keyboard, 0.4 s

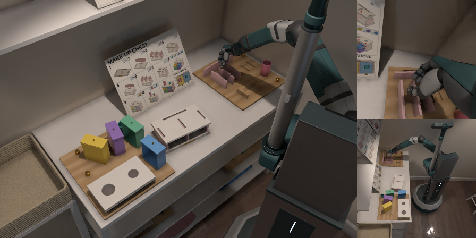R 219 1074 1403, -29 96 -1, -8 -1 100, 22, tips 15 28 124, 21 65 125, 4 65 125. Base. Camera 1980, 0 73 69, 100 0 0

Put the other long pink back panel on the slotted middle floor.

> d1 w1 x1 B 60 1 2.9
